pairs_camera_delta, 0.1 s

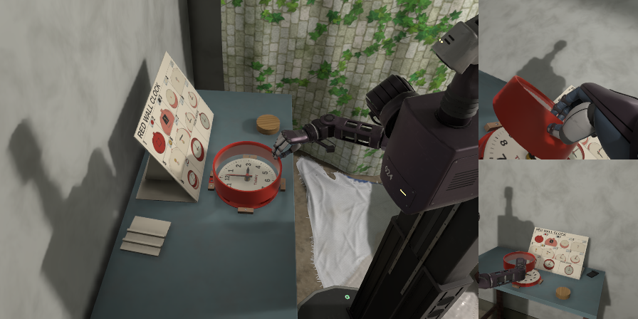R 126 -11 1336, -65 70 30, -65 -30 -70, 6, tips 13 30 104, 20 49 106, 5 48 106, -9 36 47, -19 35 43. Base. Camera 1092, 1 -70 -72

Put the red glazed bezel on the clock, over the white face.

position x=+7 y=+0 z=+40 rotation rx=-0.6 ry=+3.1 rz=+4.7 grip=-6 thumb thumb_x=+4 thumb_y=+22 thumb_z=-9 index index_x=-2 index_y=-12 index_z=-5 middle middle_x=-1 middle_y=-15 middle_z=-9 ring ring_x=+0 ring_y=+0 ring_z=+0 little little_x=+0 little_y=+0 little_z=+0 | base forward=+0 left=+0 turn_left=+0.0
